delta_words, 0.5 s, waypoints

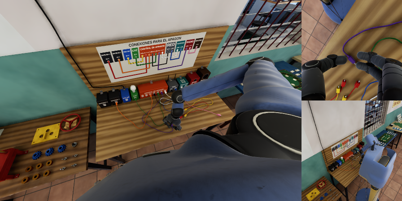R 174 835 330, 1 100 2, -79 0 62, 24, tips 0 -24 159, 15 23 160, -15 23 160. Base. Head -20 54. Camera 879, 0 81 58, 100 0 0

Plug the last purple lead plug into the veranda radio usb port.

R right 7 up 21 away 4 tipnear 1 ccw 27 tipleft 1 open 1t500500500i500500500m500501500 B500500500
